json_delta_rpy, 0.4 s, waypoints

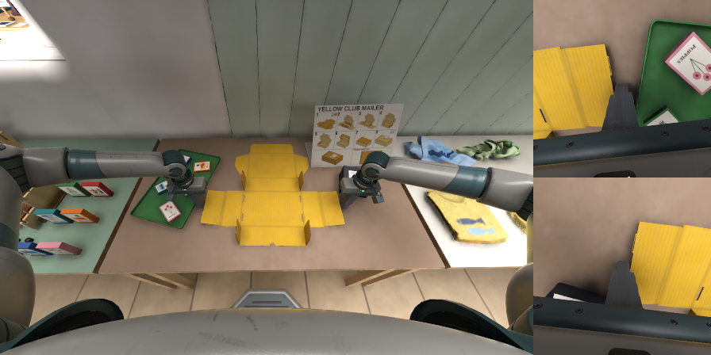R 512 -326 843, -1 5 -100, 1 100 5, 0. L 517 280 843, 0 -5 -100, 0 100 -5, 0. Base. Head 0 53. Camera 130 0 1547, 60 0 -80, 0 -100 0

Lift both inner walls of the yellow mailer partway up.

{"right": {"position": {"x": -0.5, "y": 39.3, "z": 57.7}, "rotation": {"roll": 13.6, "pitch": -0.1, "yaw": -0.2}}, "left": {"position": {"x": -0.9, "y": -39.8, "z": 58.1}, "rotation": {"roll": -13.5, "pitch": -0.1, "yaw": 0.1}}, "base": {"forward": 0.0, "left": 0.1, "turn_left": 0.0}, "head": {"pan": 0.1, "tilt": 0.0}}
